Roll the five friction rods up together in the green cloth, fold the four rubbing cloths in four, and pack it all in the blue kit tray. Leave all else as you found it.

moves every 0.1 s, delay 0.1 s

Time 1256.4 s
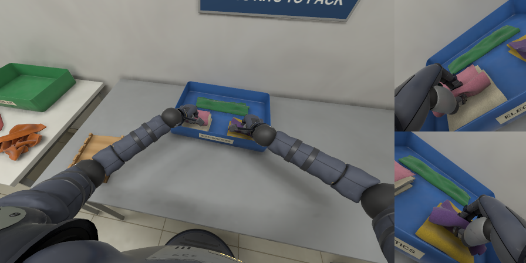C552 R554647366494596526517475595001t516540623i521557625m504555624r488553622l472553610e609596271 L497647379518596520471524407000t516458623i520443625m504444624r487448622l473446609e420612294 E510552

R500502500495499501500t500510497i500493498m500498500r500500499l500502500 L501502499495500501500t501493498i500507498m500501500r500498500l500498500
R500502500494499501500t499500500i500500499m500503501r500505500l501505500 L500502499495500502500t500502500i501500499m500497500r500493500l500494500
R500502500494500502500t499493501i500505500m500507501r500508500l500511500 L500502499494500502500t499509501i501494500m500494500r500489500l500492500
R500502499494500502500t499493501i500504500m500505500r500507500l500505499 L500501499494500501500i501495500m500496500r500493500
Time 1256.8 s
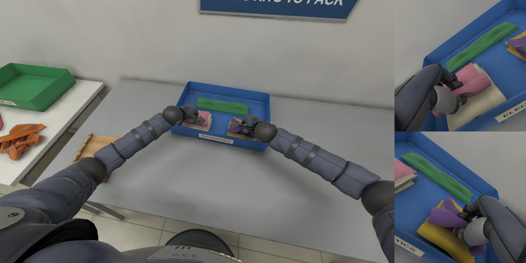C552 R554648365492598518516483597003t516539623i521558625m504557625r488556622l473557610e609595273 L497648378515598513471517406002t516460623i521444625m504442625r487444622l473442609e421611296 E510552

R500501499494500501500t500490501i500506500m500506500r500507500l500506499 L500501499494500501500t500510502i500493501m500495501r500494500l500493500
R500501499494500501500t500495500i500504500m500503500l500505500 L499502499494501502500t500506500m500496500r500496500l500494500
R500501499493500502500t500496500m500503500r500503500l500506500 L500501500494501502500t500504500i500497500
R500501499493500502500t500498500i500503500m500502500r500502500l500504500 L500501499493500502500t500502500i500498500m500497500r500497500l500497500
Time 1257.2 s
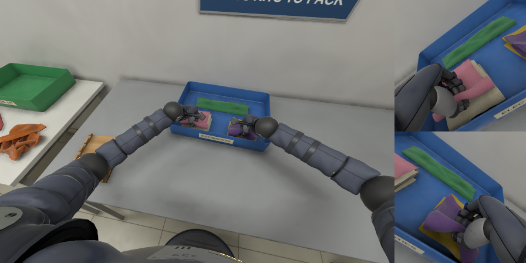C552 R554649365489599509517493598019t515530624i521564625m504564625r488564622l472566609e608593275 L496649378513599504470508405019t515471624i521436626m504436625r487436622l472434609e423609299 E510552

R500500499494500501500i500502500r500502500 L500501499493500502500e503493508
R500500499494500501500t500498500i500502500m500502500r500502500l500502500 L500500499494500502500t500502500i500498500m500498500r501498500l500498500
R499501498494500502500 L499500498494500501500
R499501498494500502500t500498500i500502500m500502500r500502500l500502500 L500500498494500501500t500502500i500498500m500498500r500498500l500498500
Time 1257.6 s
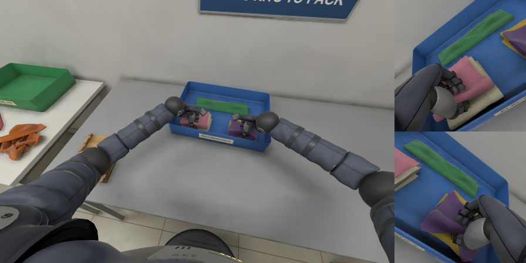C552 R554649364487599499517503599024t515527624i521566625m504566625r488567622l472569609e607592277 L496649377511599494470498405024t515473624i521434625m504434625r488433622l472431609e425607302 E510552

R500500498493500501500 L499501498494500502500
R499500498493500501500 L499501497494500502500t500501500i500499500
R499501497495500501500t500499500 L499501497494500501500
R499501496496500501500e500496503 L499501496495500501500
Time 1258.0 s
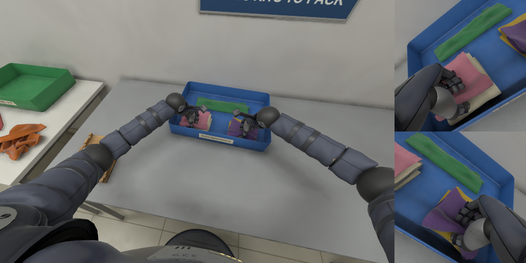C552 R553649362485598490517513598027t515526624i521568625m504568625r488568622l472570609e606591279 L496649375509598485470488405027t515474624i521432626m504432625r487432622l472430609e426605304 E510552

R500500496497500501500 L499500496497500501500
R500500497498500501500 L500500497498500501500
L500500499
hold
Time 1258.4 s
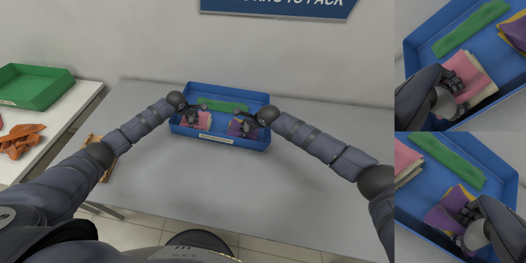C552 R553650361484598486516517597027t515526624i521568625m504568625r488568622l472570609e607590280 L496650374507598480470483406027t515474624i521432626m504432625r487431622l472430609e427605304 E510552

hold
R499493501t500499500i500501500m500501500r500501500l500501500 L500494500t500501500i500499500m500499500r500499500l500499500
R499486501t500497500i500502500m500503500r500503500l500503500 L500487501501500499500t500503500i500497500m500497500r500497500l500497500
R500479501501500499500t500498500i500502500 L500479501
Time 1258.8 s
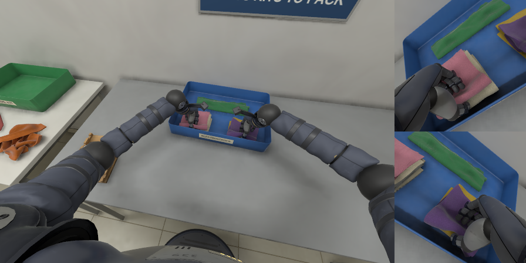C552 R553647361484598486516517597029t515525624i521569625m504569625r488570622l472572609e607589280 L496647374508598481470484406029t515475624i521431626m504431625r487430622l472429609e427604305 E510552

R500476500502500499500t500496500i500504500m500504500r500504500l500504500 L499476501502499500500t500504500i500496500m500497500r500496500l500496500
R500474500503500499500m500503500l500503500 L499474500502499500500t500503500i500497500m500497500l500497500
R500475499503500499500t500496500i500504500m500504500r500504500l500504500 L499475499502500499500t500504500i500497500m500497500r500497500l500496500
R500475499t500495500i500504500m500504500r500504500l500504500 L500474499503500499500t500504500i500496500m500496500r500496500l500496500
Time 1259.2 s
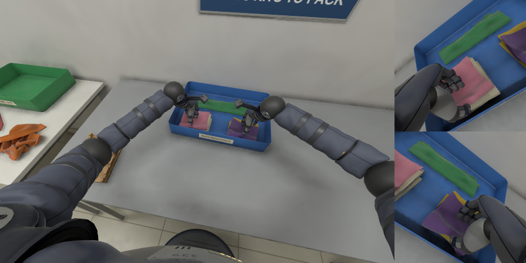C552 R553636361485598490517513598037t515521624i521573625m504573625r488574622l472576609e609585280 L495636374509598484471487405038t515479624i521427626m504427625r487426622l472424609e425602306 E510552

R499474500502500500500i500504500m500504500 L500474499503500499500
R499474499503500499500t500495500i500505500m500505500r500505500l500505500e506488501 L500475499502500499500t501505500i500495500m500495500r500495500l500495500
R499475497503500499500 L499475497502500499500i500497500m500497500r500497500l500497500
R499475495503500499500t501494500i500506500m500505500r500506500l500506500 L499475496503500500500t500507500i500494500m500494500r500494500l500494500
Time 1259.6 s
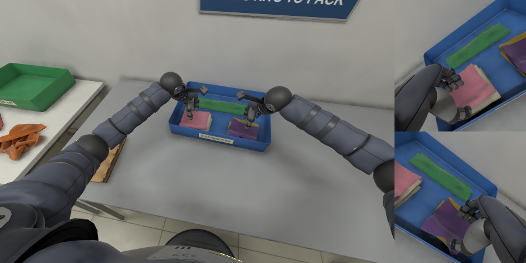C552 R553625361486599494517509598049t514515624i521579625m503579625r488580622l472582609e611581281 L495625374510599488471491405048t515485624i521422626m504421625r487421622l472419610e423599308 E510552

R499476494503500499500t501496500i500503500r500503500l500503500 L498476495503500500500t500503500i500497500m500497500r500497500l500497500
R499481495t500496500i500504500m501504500r500504500l500503500 L499481495502500499500t500505500i500495500m500495500r500496500l500496500
R499488497501500500500 L499488496t500503500i500497500m500497500
R499494499t500498500 L500495498
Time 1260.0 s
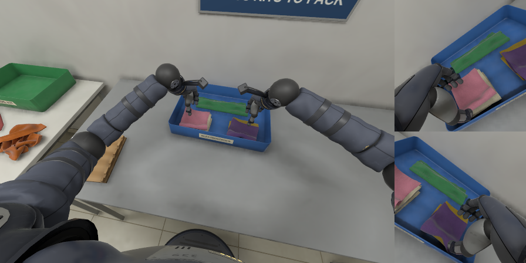C552 R552617359487599497517505598058t515510624i521584625m504584625r487584622l472586609e613578280 L495617372511599491471495405059t515490624i521416626m504416625r487416622l472413610e422597309 E510552

Le497496501
L500500500
hold
R500501500t500501500r500497500l500498500 L500500500501500500500
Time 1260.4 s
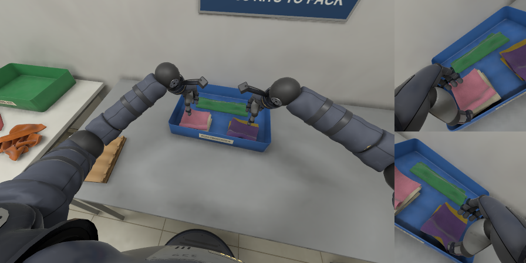C552 R552617359487599497517505598060t515509624i521584625m504584625r487585622l472586609e613578280 L495617372511599491470495405060t515491624i521416626m504416625r487416622l472413610e421596309 E510552

R501507503501501500500t500507500i500497500m500499500
R502514506501502500500t500504500i500496500m500497500l500496500
R503520508502502500500t500505500i500495500m500495500r500495500l500495500
R503524509503503499500t500504500i500495500m500492500r500495500l500495500
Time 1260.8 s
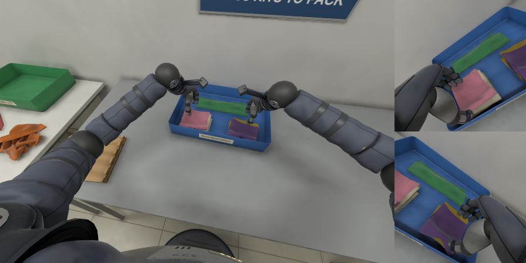C552 R553622361487599499519503598051t515514624i521580625m504581625r488581622l472582609e612581280 L495617372511599492470496405060t515491624i521416626m504416625r487416622l472413610e421597309 E510552

R503526509503503499500t500504500i500495500m500495500r500495500l500494500
R502527508503503499500t500504500i500495500m500495500r500494500l500494500
R503528507t500503500i500495500m500495500r500494500l500494500e495509500
R502528506501501500500t500507500i500495500r500494500l500494500
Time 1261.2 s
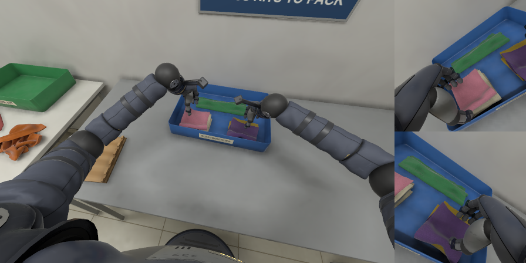C552 R554634365488599503523500597040t515519624i521574625m504574625r488573622l472574609e610586280 L495617372511599492471496405060t515491624i521416626m504416625r487416622l472413610e421597309 E510552

R502527506t500504500i500495500m499495500r500494500l500495500
R502527504t500504500i500495500m499495500r500494500l500496500
R502521502t500504500i500495500m500495500
R501514501m500496500
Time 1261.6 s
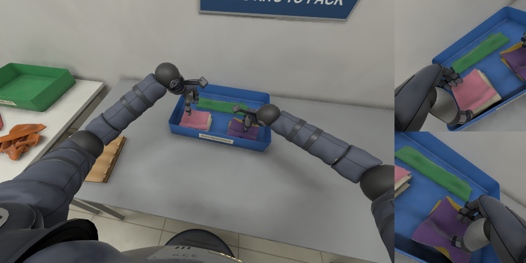C552 R555645367488599503523499597028t515524624i521567625m504568625r488566622l472569609e607590279 L495617372511599492471496405060t515491624i521416626m504416625r487416622l472413610e421596309 E510552

R500510501t500501500i499500500m501500500
R499509500t500505499i500497500m500499500r500495500l500494500
R500509500t500502500i500499500r500500499l501500500
R501508500t500506499i500497499m500498499r500496500l501496500
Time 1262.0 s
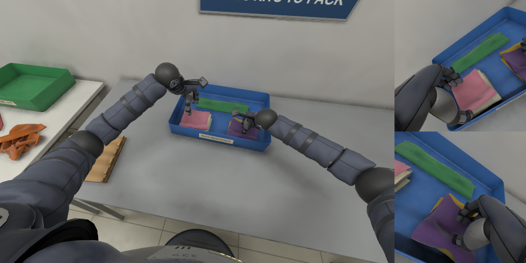C552 R555649367488599504523499597021t516529624i521565625m504566625r488563622l472565609e606592279 L495617372511599492471496405060t515491624i521416626m504416625r487416622l472413610e421596309 E510552

R500507499t499500500i500501500m500499500r500503500l500503500
R500507499l500502500
R500506500m500501501
R500505500
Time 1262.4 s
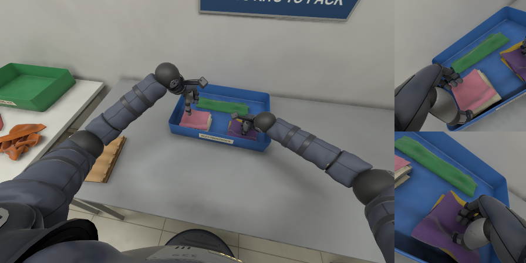C552 R555652367488599504523499597021t515529624i521565625m504565625r488566622l473568609e605593278 L495617372511599492470496405060t515491624i521416626m504416625r487416622l472413610e421596309 E510552

R500504500
R500503500
hold
Rt500499501
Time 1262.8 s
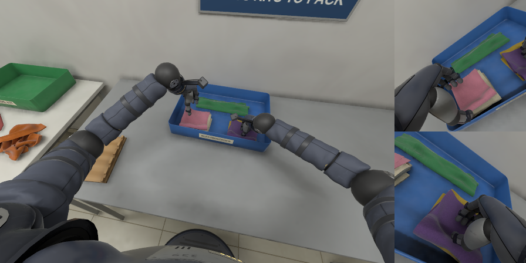C552 R555653367488599504523499597022t515529624i521565625m504566626r488566622l473568609e605594278 L495617372511599492470496405060t515491624i521416626m504416625r487416622l472413610e421596309 E510552

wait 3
Rt500497500i500502500m500501500r500502500l500502500
Rt501495500i500503500m500503500r500503500l500504500
R499501499r500503500
Rt500496500
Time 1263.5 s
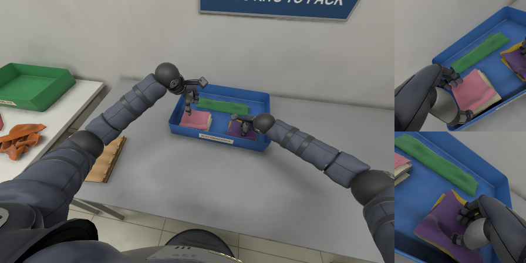C552 R555653367488599504523499597028t515525625i521568625m504568626r488569622l473571609e605594278 L495617372511599492471496405060t515491624i521416626m504416625r487416622l472413610e421596309 E510552

Rt500497500
Rt500496500i500502500m500502500r500502500l500502500
Rt500496500
R500500499t500495500i500503500m500503500r500503500l500503500
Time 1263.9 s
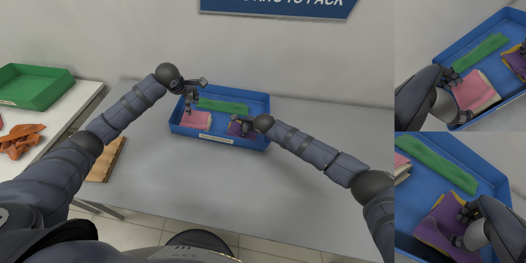C552 R555653367488599504523499597033t515522624i521570625m504570626r487571622l473573609e605594278 L495617372511599492471496405060t515491624i521416626m504416625r487416622l472413610e421596309 E510552

hold
Rt500495500i500503500m500503500r500503500l500503500
R500500499
Rt500495500i500504500m500504500r500503500l500503500
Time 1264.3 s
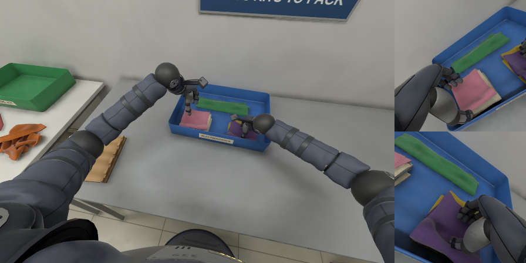C552 R555653367488599504523499597040t515518624i521573625m504573626r487574622l473576609e605594278 L495617372511599492471496405060t515491624i521416626m504416625r487416622l472413610e421596309 E510552

hold
R500500499t499496500i500503500m500503500r500503500l500503500
hold
hold
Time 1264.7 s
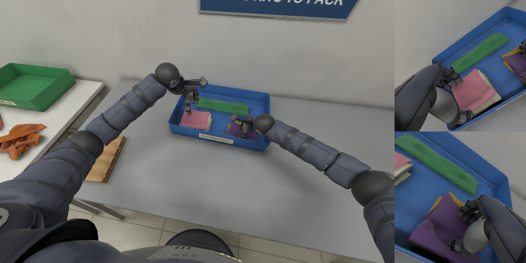C552 R555653367488599504523499597048t515514624i521577625m504577626r487577622l473580609e605594278 L495617372511599492471496405060t515491624i521416626m504416625r487416622l472413610e421596309 E510552

Rt500499500
hold
R500496499t500501500
R500491499e503494502
R500487500t500501500e504492503
R500483500t500502500
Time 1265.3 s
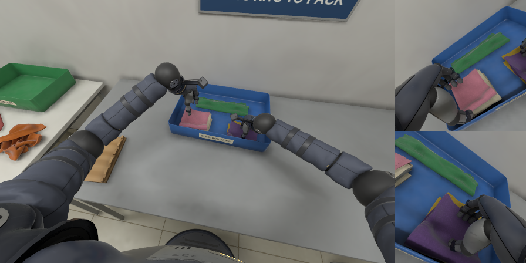C552 R555651366488599504523499597047t515514624i521577625m504577626r487578622l473580609e606592278 L495617372511599492470496405060t515491624i521416626m504416625r487416622l472413610e421597309 E510552

R500477500
R500473500
R500471500
R500472500
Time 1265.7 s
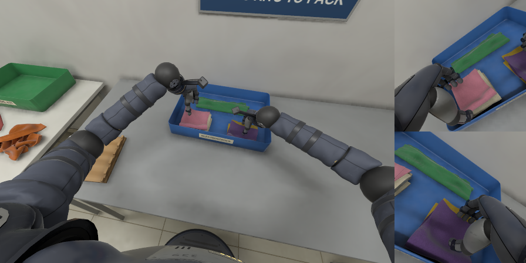C552 R555641366488599504523499597046t515516624i521577625m504577626r487578622l473580609e608588279 L495616372511599492471496405060t515491624i521416626m504416625r487416622l472413610e421596309 E510552

R500476500
R500482500
R500490500
hold
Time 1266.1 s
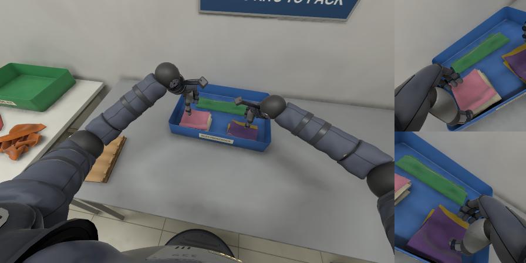C552 R555632366488599504523499597046t515516624i521577625m504577626r487578622l473580609e610585280 L495616372511599492470496405060t515491624i521416626m504416625r487416622l472413610e421596309 E510552

hold
hold
R500494497500500499500t500498500i500502500m500502500r500502500l500502500 L499499498t500501500i500499500m500499500r500498500l501499500
R500487493501499499500t500496500i500504500m500504500r500504500l500504500e506492499 L498497496t500503500i500497500m500497500r500496500l501497500
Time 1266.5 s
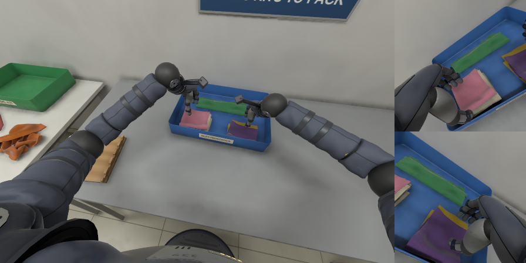C552 R555630366489599503523499597047t515516624i521577625m504578626r487578622l473580609e610585280 L495616372511599492470496405060t515491624i521415626m504415625r487415622l472413610e421596309 E510552

R501481489501498499500t500495500i500505500m500505499r500505500l500505500 L496496494501499501500
R501479486501498499500t500497500 L496495492502499501500t500504500i500497500m500496500r500497499l500497499
R502478485501497499500t500495500i500506500m500505500r500506500l501503500 L495495491503500500500i500497500r500497499
R503480483501497499500t500497500i500503500m500503500r500503500l500503500 L493495490503499500500t500504500i500496500m500496500r500496500l499496498
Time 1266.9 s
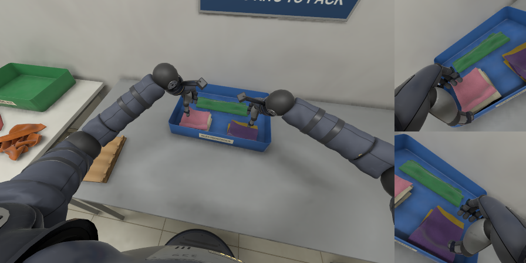C552 R556622361490599505520497598057t515511624i521583625m504583625r487584622l473586609e614581278 L493614369510599495471498404068t515495624i521412626m504411625r487411621l473409609e418597307 E510552

R503483480501497499500t500493500i500506500m500507500r500506500l500506499 L491496487502499501500t500504500i500496500m500497500l500497499
R504487477501498499500t500497500i500503500m500503500r500503500l500503500 L490497485502500501500t500504500i500496500m500496500r500497500l500496498
R506490476501498499500t500493500i500506500m500506500r500506500l500505498 L488496484503500500500t500504500i500497500m500496500r500497500l500495498
R506491475501498499500t500496500i500503500m500503500r500503500l500502499 L487496483503499500500t500504500i500496500m500496500r500496500l499495498
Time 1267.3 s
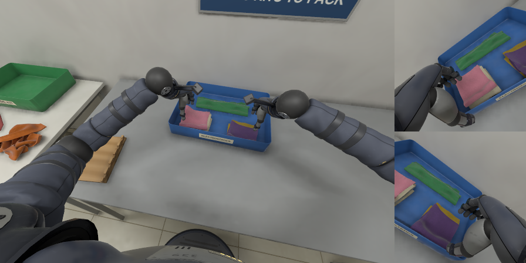C552 R558616351492599507517494598069t515505624i521589625m504589625r487590622l473591609e620578272 L489613363510600499472502404078t515500624i521407626m504406625r487407622l473407608e412598304 E510552

R507492475502498499500t500494500i500506500m500506500r500506500l500506498 L486496482503499500500t500503500m500497500r500496500l499495498
R507494475502498499500i500504500m500504500r500504500l499506498e514493481 L485497481502500500500t500504500i499496500m500496500r500496500l499495498
R508495475501499499500t500495500i500505500m500505500r500505500l499507497e514491481 L485497481502500501500
R508495475501499499500t500496500i500504500m500504500r500504500 L485498480502500501500t500504500i500496500m500496500r501496500l500497498
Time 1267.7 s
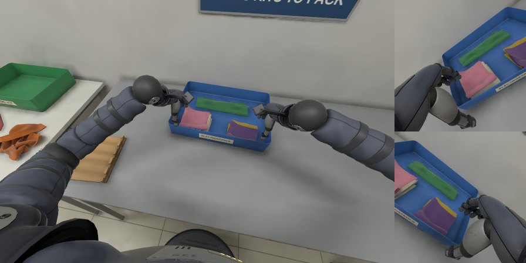C552 R561613340493599510514491599082t515498624i521595626m504595625r487596622l472596607e626576263 L482612355509600503473506404088t515505624i521402626m504402625r487402622l472401605e404598298 E510552

R509495475501498499500t500496500i500504500m500505500r500505500l500504498 L484498480502500500500i500498500
R509496475501498499500t500496500i500504500m500504500l500505498 L483497480502500500500t500503500i500497500m500497500r500496500l500497498
R509497475501499499500t500496500i500503500m500504500r500504499l499505497 L483498480502499500500
R509497475501499499500t500496500i500503500m500504500r500504500l499505498 L483498480502499500500t500503499i500498499m500497500r500497500l499495497
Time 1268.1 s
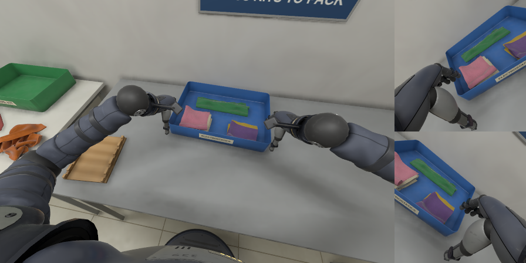C552 R565611330494599512512489599093t515492624i521601625m504601625r487601622l472600605e632573254 L475611346509599507474509404095t515508624i521398625m504398625r487397622l473402605e395597291 E510552

R509498476501499499500i500502499r500503500 L482499479502500500500
R510499476501499499500t501497499i500503499m500504500r500503500l500502499 L482499479502500501500t501503499i500495498m500497500r500497500l499495497
R510498476501499499500l500502499 L482499480502500501500
R509499477501499499500r500502500 L483499481m500498500l500495497
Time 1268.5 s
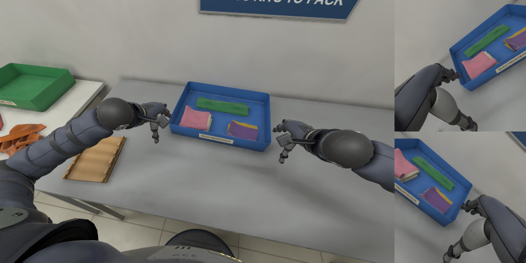C552 R569610319496599514510487599096t515489623i521603625m504605625r487605622l472603603e636569242 L468610338508599511474513404096t515511623i521399626m504395625r488394622l472400605e385592282 E510552

R507500483501499499500i500503499 L487500485501500500500t500501500
R505500489 L492500490
R502500495 L497500496l499497498
R501500499 L499500499
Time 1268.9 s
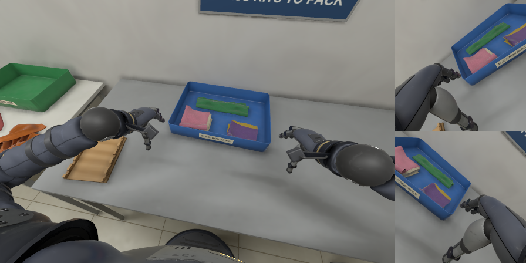C552 R572610314496599515509486599096t515488623i521605624m504606625r487606622l472604602e638566236 L464610333509599512474514404096t515513623i521399626m504394625r487393622l473399604e380588277 E510552

hold
hold
hold
L500500500
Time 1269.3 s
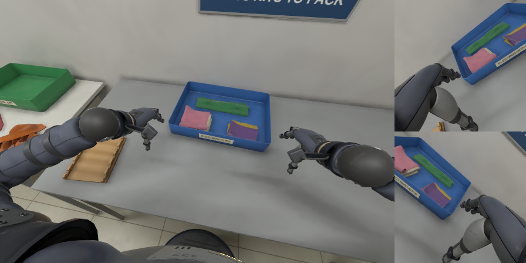C552 R572610314496599514509486599096t515488623i521606624m504606625r487606622l472604602e638566235 L464610333508599512474513404096t515513623i521399626m504394625r487393622l473399604e380588277 E510552

hold
hold
hold
hold
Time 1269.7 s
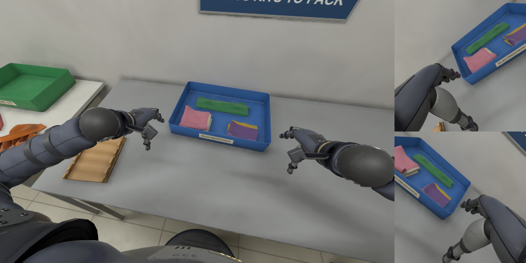C552 R572610314496599514509486599096t515488623i521606624m504606625r487606622l472604602e638566235 L464610333508599512474513404096t515513623i521399626m504394625r487393622l473399604e380588277 E510552

hold
hold
hold
hold
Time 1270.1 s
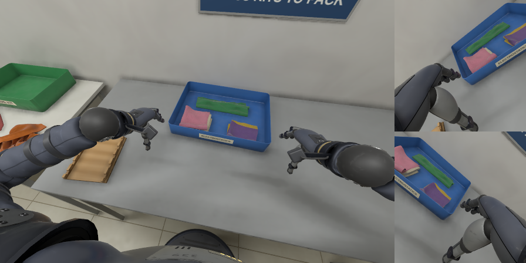C552 R572610314496599514509486599096t515488623i521606624m504606625r487606622l472604602e638566236 L464610333508599512474513404096t515513623i521399626m504394625r487393622l473399604e380588277 E510552

done
